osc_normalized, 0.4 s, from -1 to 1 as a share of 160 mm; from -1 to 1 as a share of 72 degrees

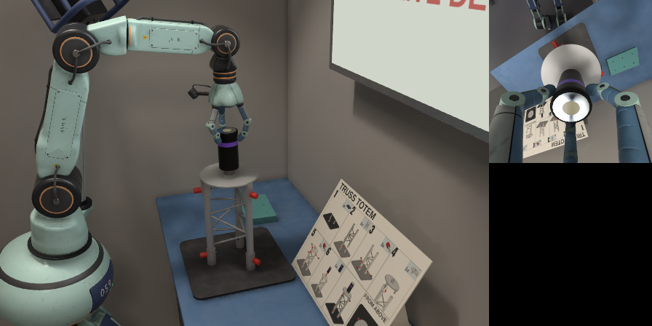R 394 157 412, -1 -1 -100, 58 82 -1, 53, tips 0 -34 146, 31 18 146, -29 17 146. Base. Camera 616 -1032 858, -14 91 -40, 99 13 -4

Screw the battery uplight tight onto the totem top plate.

[0.000, -0.001, 0.000, -0.007, -0.003, -0.621, 0.47, 0.000, 0.000, 0.000, 0.000, 0.000, 0.000, 0.000, 0.000, 0.000, 0.000, 0.000, 0.000]
